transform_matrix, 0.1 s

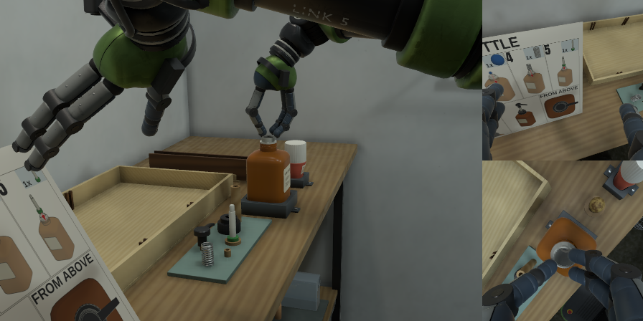R 541 -453 961, 14 -7 -99, -78 -62 -7, 12, tips 0 -15 146, 12 15 147, -12 13 147. L 593 144 1076, 62 -23 -75, -38 -93 -3, 126, tips 0 75 145, 12 -74 147, -12 -74 147. Base. Camera 313 616 1188, 25 -93 -26, -97 -26 -3
right matrix: 0.608 -0.782 0.140 0.541 -0.781 -0.620 -0.070 -0.453 0.142 -0.067 -0.988 0.961; gripper: 0.012; thumb: 0.000 -0.015 0.146; index: 0.012 0.015 0.147; middle: -0.012 0.013 0.147
left matrix: 0.685 -0.377 0.623 0.593 -0.300 -0.926 -0.231 0.144 0.664 -0.029 -0.747 1.076; gripper: 0.126; thumb: 0.000 0.075 0.145; index: 0.012 -0.074 0.147; middle: -0.012 -0.074 0.147
base: 0.000 0.000 0.000

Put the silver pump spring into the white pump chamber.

right matrix: 0.619 -0.770 0.155 0.542 -0.770 -0.634 -0.075 -0.446 0.156 -0.073 -0.985 0.968; gripper: 0.021; thumb: 0.000 -0.023 0.146; index: 0.012 0.022 0.147; middle: -0.012 0.021 0.147
left matrix: 0.685 -0.377 0.623 0.593 -0.299 -0.926 -0.232 0.143 0.664 -0.027 -0.747 1.076
